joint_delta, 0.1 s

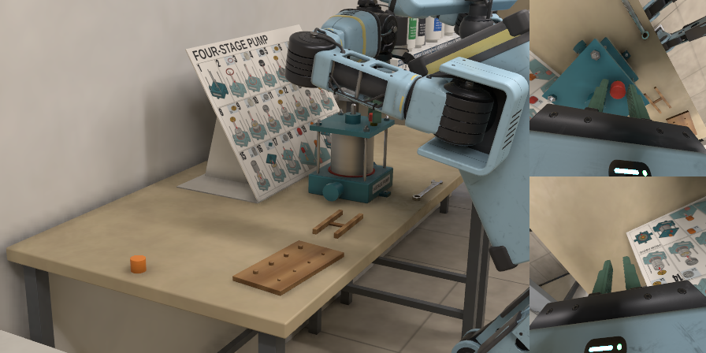R joints 142 55 -100 68 -81 105 25, 559 -468 260, -1 0 -100, 20 98 0, 20. L joints 130 0 -84 98 -77 95 -44, 372 -82 195, 0 0 -100, -60 80 0, 34. Torso joints 392. Base. Camera -347 1681 638, 48 -82 -30, -86 -50 0

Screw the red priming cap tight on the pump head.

R500500500500500500500500 L519503482500517480776500
